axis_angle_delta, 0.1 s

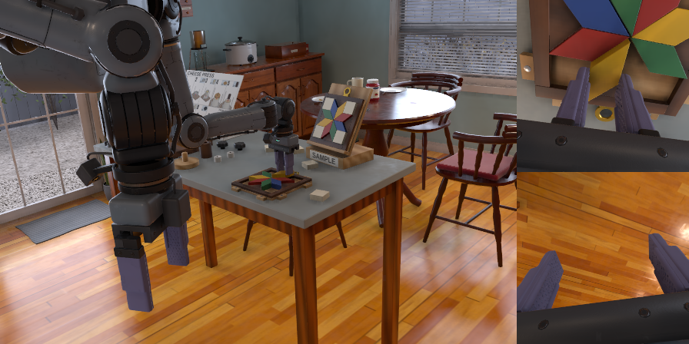R 356 -448 280, 0 0 -100, 0 100 0, 94. L 260 597 45, 0 1 -100, -86 50 0, 30. Base. Camera 646 -936 607, -28 90 -34, 96 28 -7

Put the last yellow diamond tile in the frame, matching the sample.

left position: 0.0 -0.1 -0.6; gripper: 0.0
base: 0.0 0.0 0.0
